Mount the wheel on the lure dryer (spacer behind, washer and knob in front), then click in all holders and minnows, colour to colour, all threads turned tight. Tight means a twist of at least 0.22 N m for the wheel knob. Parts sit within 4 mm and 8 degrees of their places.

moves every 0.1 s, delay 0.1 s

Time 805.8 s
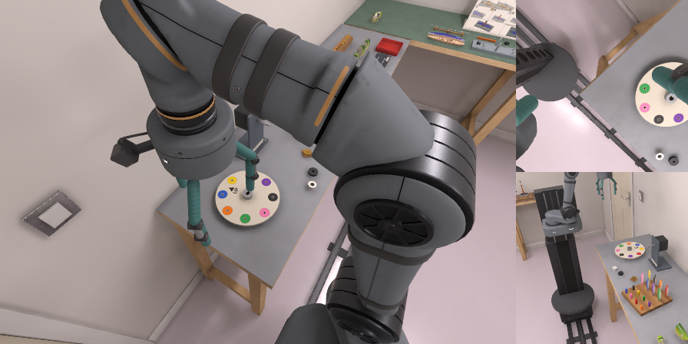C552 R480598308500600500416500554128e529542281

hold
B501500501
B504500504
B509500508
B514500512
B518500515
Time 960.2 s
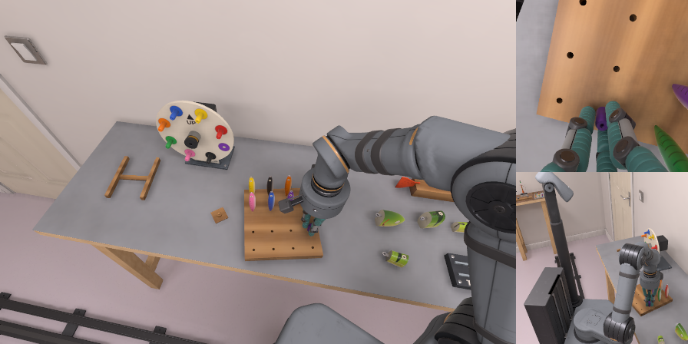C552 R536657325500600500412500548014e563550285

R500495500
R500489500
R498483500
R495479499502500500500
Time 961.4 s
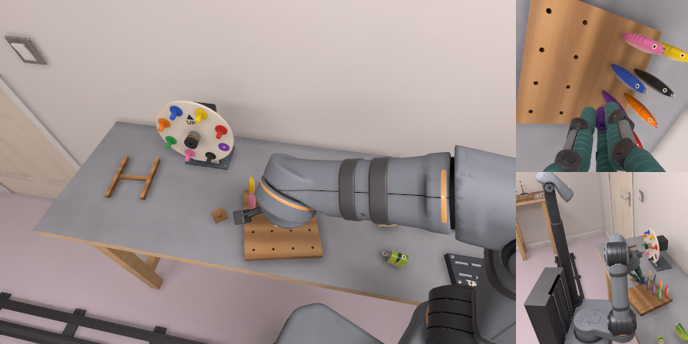C552 R514631326509589545411486544012e558544271

R455491518525500496500
R456497521525500496500
R458503525526500496500
R461507528526499495500
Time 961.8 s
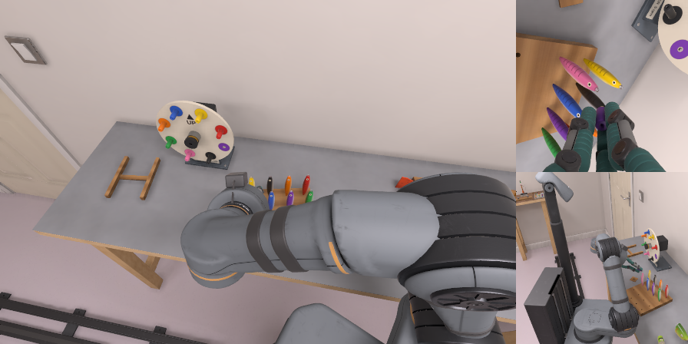C552 R495627333514566574410477538012e537551271

R466510531525499495500
R470513534525499496500
R476514537525500496500
R481514539524500495500
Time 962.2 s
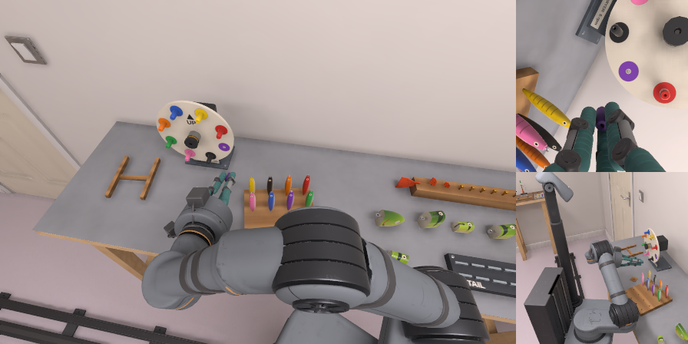C552 R479630346517533593409470527012e512569273

R489512537519499496500
R496509533514499497500
R502505525508500498500
R504503517504500498500
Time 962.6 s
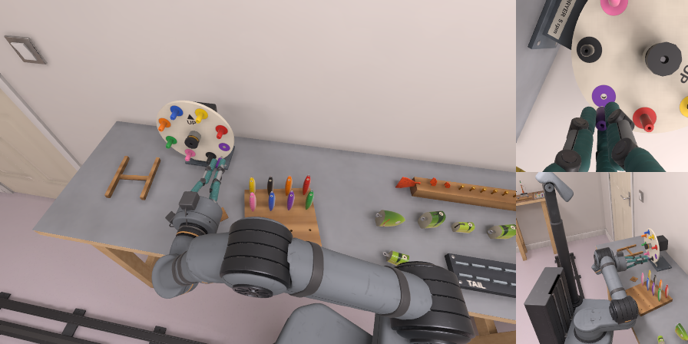C552 R473634361518504598407468518012e499588281

R503501509
hold
R502501501
hold
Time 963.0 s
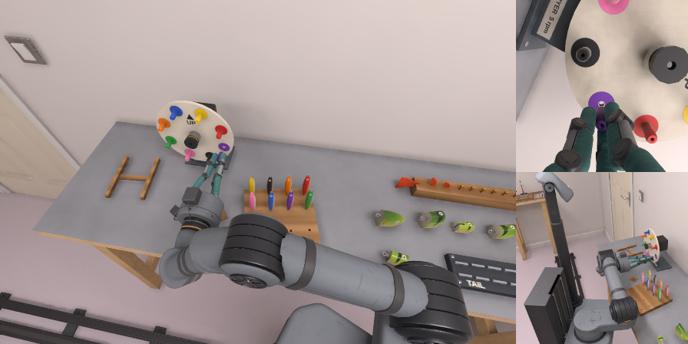C552 R473635365517500598406469517012e499591284

hold
hold
R500500503500501500500
R500500505
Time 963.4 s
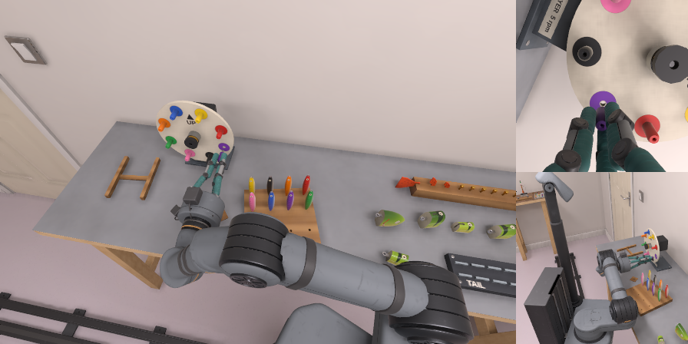C552 R474635366518500598406469517012e499591284

R501500506
R501500506
R502500507
R501500507
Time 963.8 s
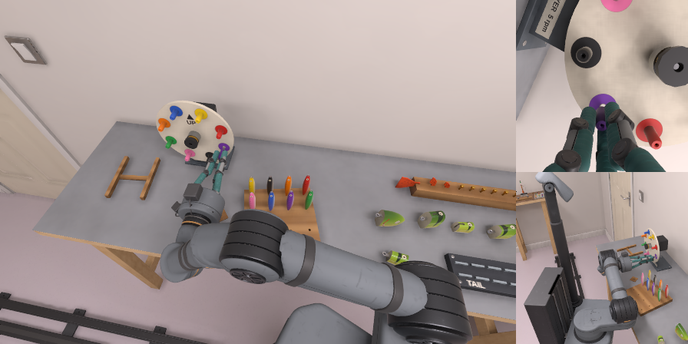C552 R474635368519500598407469518012e499592286

R502500508
R502500512
hold
R502500512500500500500
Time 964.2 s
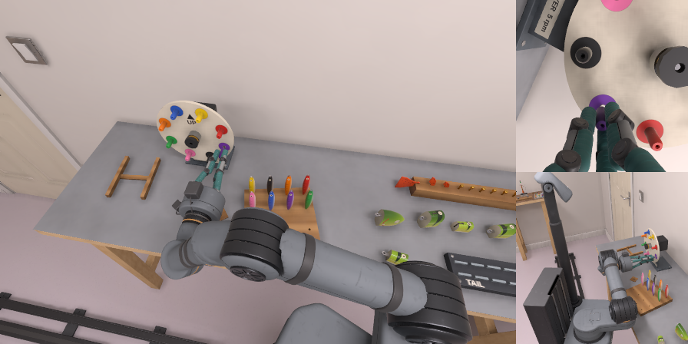C552 R474635370519500598407469518012e499592288

hold
hold
R502500507
R501500501
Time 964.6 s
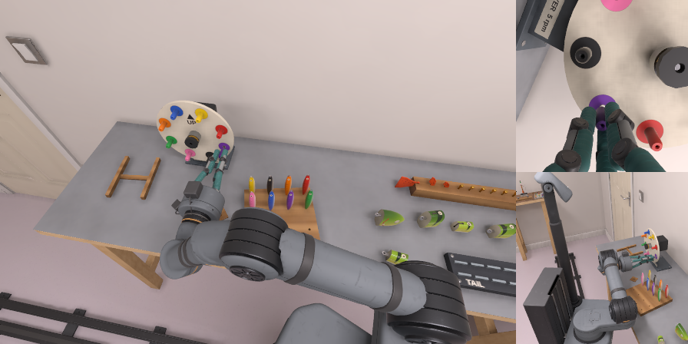C552 R474635370519501598407469518012e499592288

R500500496
R499500491
R498500491
hold
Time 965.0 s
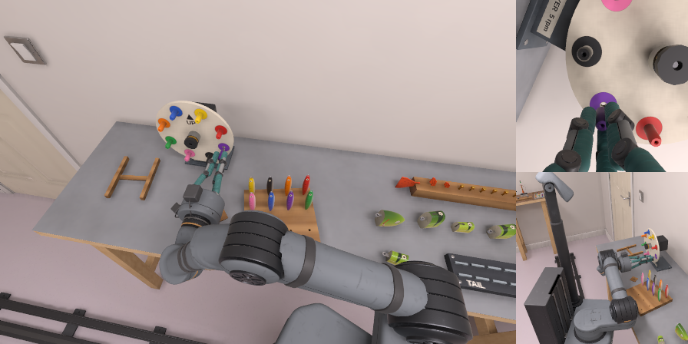C552 R474635366518500598407469518012e499591285

hold
hold
R500499502501500500500
R500499504501499500500
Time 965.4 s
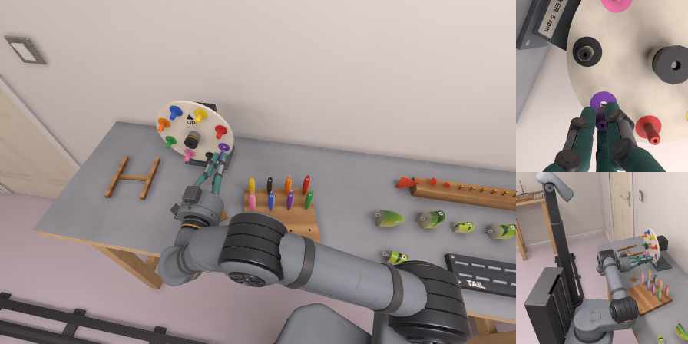C552 R474635366519500598407469518012e498591285

R500500505501499500500
R500500505
R501500506
R501500507
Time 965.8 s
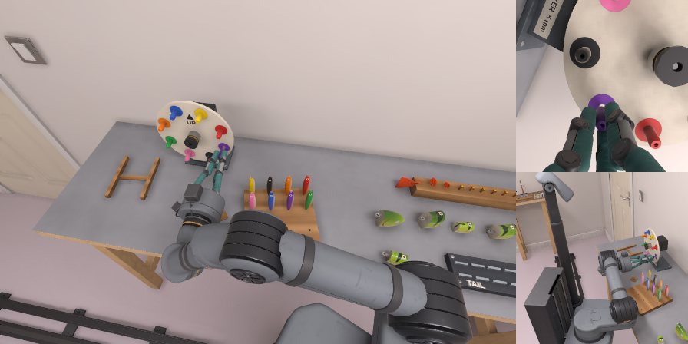C552 R474635368518499598407469517012e499592286

R502500508
R502500510
hold
R501500507
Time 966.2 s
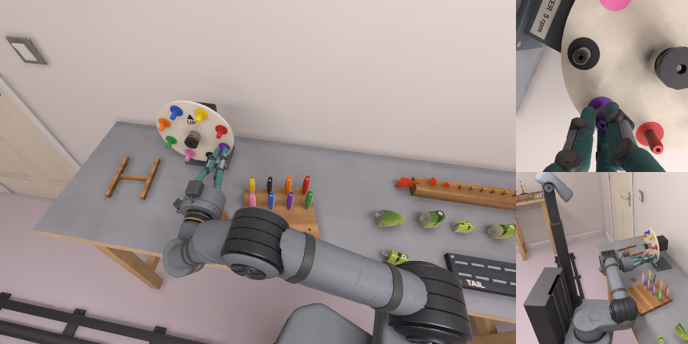C552 R474635371518499598407469517012e499592288

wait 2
R502500510
R504500515
R505501518
R505501519
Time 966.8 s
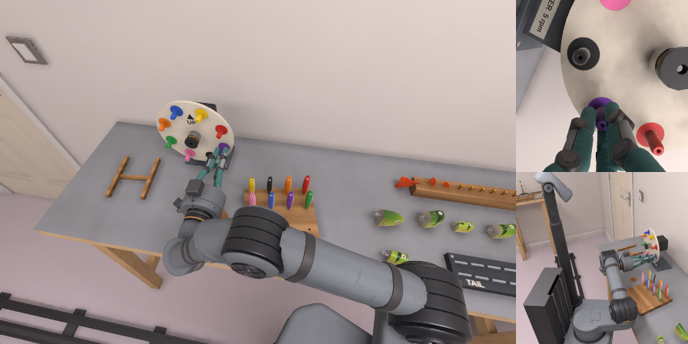C552 R474635372518499598407469517012e499593289

R504501516
hold
R503501511
R502500506
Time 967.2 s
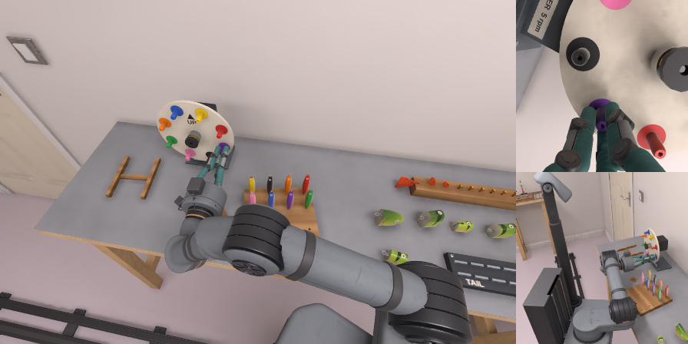C552 R474635373518499598407469517012e500593290

R501500502
R500500498
hold
R500500498
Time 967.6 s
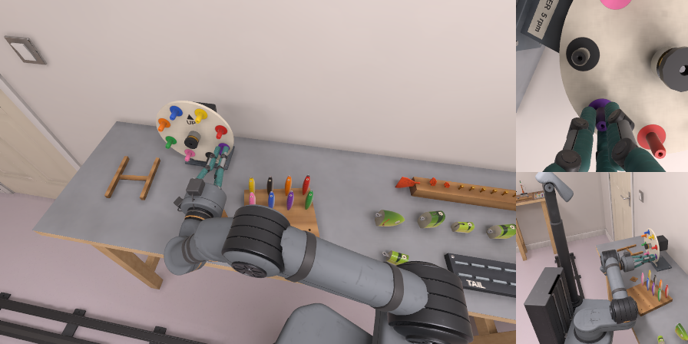C552 R474635372518499598407469517012e500592288

hold
hold
R500500498500500500516
hold
hold
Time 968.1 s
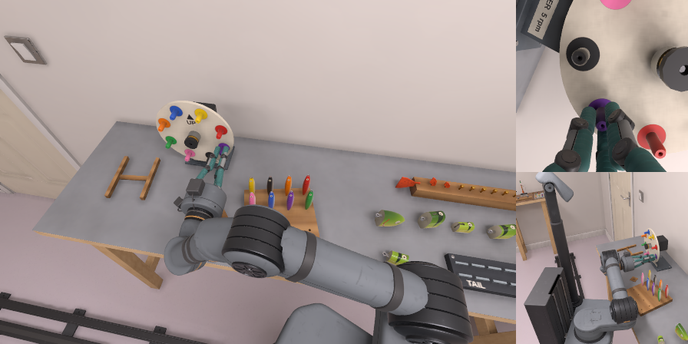C552 R474635371518499598407469517015e500592288

hold
hold
hold
R499500496
R498500490
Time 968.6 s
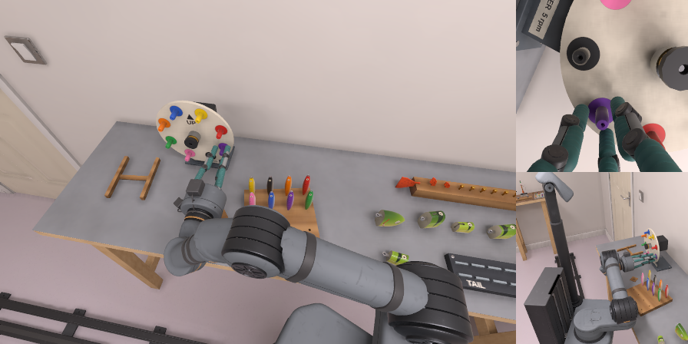C552 R474635371518499598407469517029e499592288

R497501483497500500500
R497501478491500501500
R498501476485500503500
R502501477479501504500
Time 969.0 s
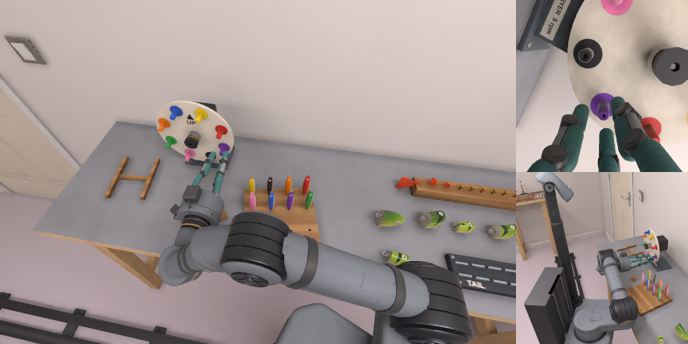C552 R473635364518505598407469518029e500589283

R505499479476501504500
R508497480475500504500
R511495482474500505500
R513492485474501505500
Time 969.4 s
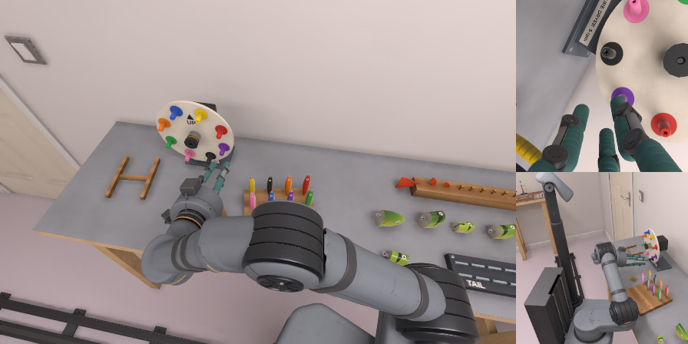C552 R475635355516538591408472528029e510572279

R514491487474501504500
R515490489475500504500
R515489490475500504500
R516489490475501504500
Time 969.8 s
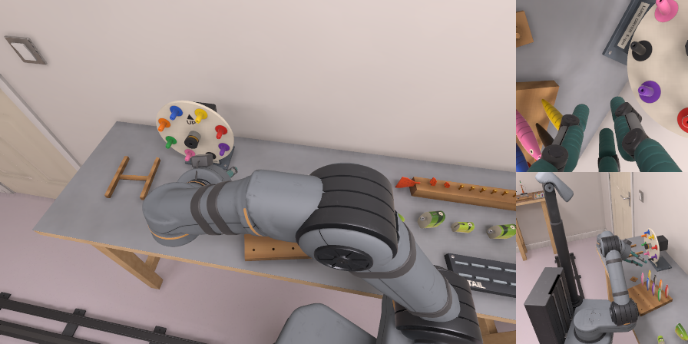C552 R481631348513570570410478538029e524558281

R516490489474501505500
R517491489474501504500
R518493490475500504500
R518497490476500504500
